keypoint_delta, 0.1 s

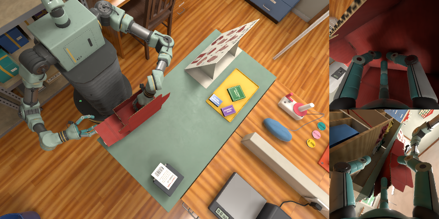R -298 1064 226, 88 17 45, 15 -99 8, 69, tips 0 -43 147, 37 22 147, -37 21 146. L -44 1037 311, -32 88 -35, 61 48 63, 14, tips 0 14 145, 14 -7 147, -14 -8 146. Base. Camera 1919, 9 95 29, 100 -10 0

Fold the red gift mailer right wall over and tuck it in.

R516455488480504530478495535t500500500i500500500m500501500 L501508500506506510491494493t500519506i500500500m500500501 B500500500
